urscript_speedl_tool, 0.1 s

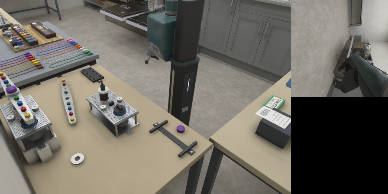R 79 848 1676, 53 70 47, -67 1 74, 15, tips 15 25 124, 15 68 125, 6 43 75, -9 40 66, -22 39 60. Base. Camera 1458, -1 60 80, 100 1 0

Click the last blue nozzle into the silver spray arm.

speedl(in_tool([0.056, 0.002, 0.054, 0.00, 0.00, 0.00]), a=5)
rq_move(214)
set_thumb([0.000, 0.000, 0.000])
set_index([0.000, 0.000, 0.000])
set_middle([0.000, 0.000, 0.000])
set_ring([0.000, 0.000, 0.000])
set_little([0.000, 0.000, 0.000])
set_base([0.000, 0.000, 0.00])
